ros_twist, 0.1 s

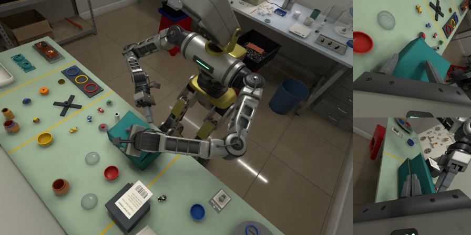R 409 -8 112, 39 85 -37, 64 4 77, 3. L 547 -3 108, 5 -67 -74, -74 -52 42, 70. Base. Camera 750 366 833, -49 -34 -80, -70 70 13

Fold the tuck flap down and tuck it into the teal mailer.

right_twist: {linear: {x: 0.077, y: 0.009, z: 0.176}, angular: {x: 0.00, y: 0.00, z: 0.00}}
right_gripper: {position: 0.000}
left_twist: {linear: {x: 0.027, y: 0.123, z: 0.043}, angular: {x: 0.33, y: -0.63, z: -0.24}}
left_gripper: {position: 0.070}
cmd_vel: {linear: {x: 0.000, y: 0.000}, angular: {z: 0.00}}
